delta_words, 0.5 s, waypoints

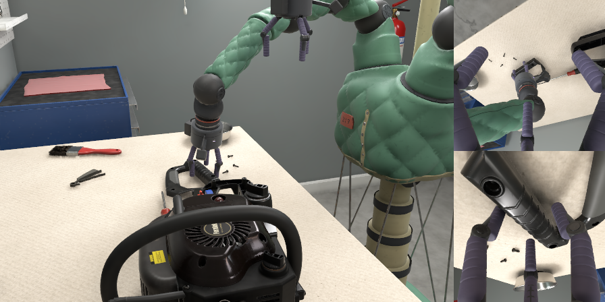R -66 484 1097, -8 97 21, -89 2 -45, 63. L 147 166 1016, 0 100 0, 28 0 -96, 102. Camera 504, 0 36 93, 100 1 0

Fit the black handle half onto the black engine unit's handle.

R left 11 up 72 away 58 L left 26 down 24 away 9 ccw 17 close 39
